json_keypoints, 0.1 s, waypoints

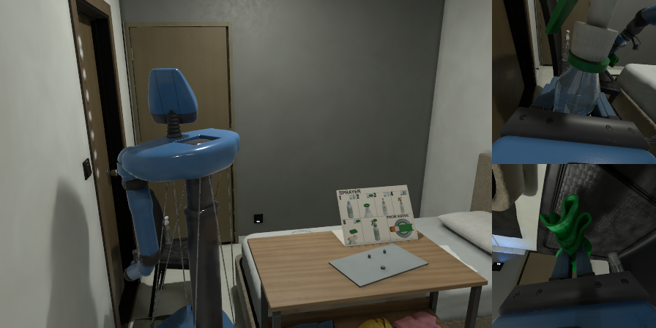R 368 -526 585, 36 -17 -92, 35 94 -3, 14. L 358 -16 632, 47 -87 -17, -88 -47 0, 56. Base. Camera -1222 1196 1735, 55 -79 -27, -82 -57 -2
{"right": {"points": [324.0, -505.8, 694.9, 361.6, -541.8, 585.4, 373.6, -510.2, 584.4]}, "left": {"points": [302.4, 88.4, 653.4, 324.6, -33.8, 632.2, 392.0, 2.4, 632.6]}, "base": [0.0, 0.0, 0.000]}

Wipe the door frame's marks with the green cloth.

{"right": {"points": [341.5, -526.0, 769.2, 392.2, -575.5, 671.4, 404.1, -551.3, 669.1]}, "left": {"points": [301.3, 87.6, 653.3, 329.7, -31.7, 632.1, 387.2, -0.1, 632.7]}, "base": [0.1, -0.2, 0.000]}
